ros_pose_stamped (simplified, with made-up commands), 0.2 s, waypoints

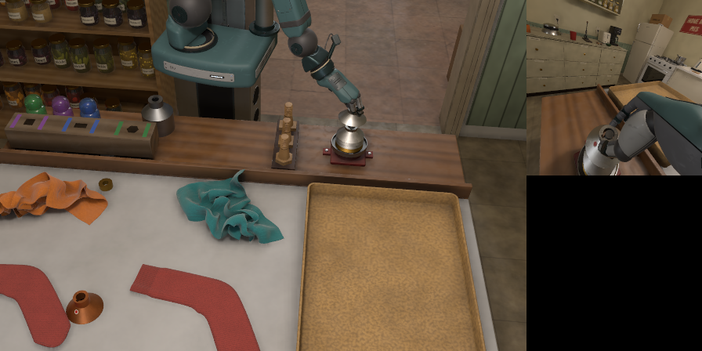R 116 483 167, -33 27 -91, 64 77 0, 17, tips 16 23 124, 16 66 125, 7 45 63. Base. Camera 1409 628 1163, -68 -21 -70, -30 95 0
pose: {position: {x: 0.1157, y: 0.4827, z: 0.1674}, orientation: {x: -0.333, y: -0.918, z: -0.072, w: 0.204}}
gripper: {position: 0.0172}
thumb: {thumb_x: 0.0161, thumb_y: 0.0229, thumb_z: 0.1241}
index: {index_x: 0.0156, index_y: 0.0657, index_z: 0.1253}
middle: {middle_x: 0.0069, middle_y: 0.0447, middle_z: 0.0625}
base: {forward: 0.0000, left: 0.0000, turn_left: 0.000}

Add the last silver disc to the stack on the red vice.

pose: {position: {x: 0.1159, y: 0.4820, z: 0.1553}, orientation: {x: -0.338, y: -0.916, z: -0.073, w: 0.204}}
gripper: {position: 0.0025}
thumb: {thumb_x: 0.0170, thumb_y: 0.0316, thumb_z: 0.1223}
index: {index_x: 0.0166, index_y: 0.0584, index_z: 0.1233}
middle: {middle_x: 0.0069, middle_y: 0.0448, middle_z: 0.0633}
